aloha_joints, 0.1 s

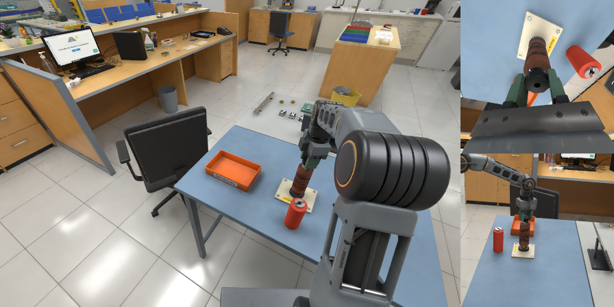R joints 12 23 91 0 66 -104, 527 -97 207, 0 0 -100, -100 -4 0, 38. Torso joints 479. Base. Camera 24 168 694, 74 1 -67, 2 -100 0
[0.207, 0.397, 1.591, 0.006, 1.153, -1.823, 0.40, 0.479, 0.000, 0.000, 0.000]

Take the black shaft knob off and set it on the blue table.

[0.209, 0.396, 1.582, 0.005, 1.166, -2.321, 0.00, 0.480, 0.000, 0.000, 0.000]
